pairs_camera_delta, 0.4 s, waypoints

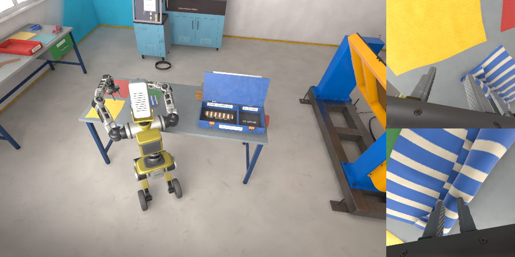R -499 -267 2059, -3 68 73, 83 42 -36, 22. L -703 -286 1969, 15 69 71, 68 -59 44, 50. Base. Camera 1386, 2 -68 -73

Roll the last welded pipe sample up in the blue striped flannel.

R: position x=-3 y=-4 z=+9 rotation rx=+0.0 ry=-0.1 rz=+0.0 | L: position x=+0 y=+0 z=+0
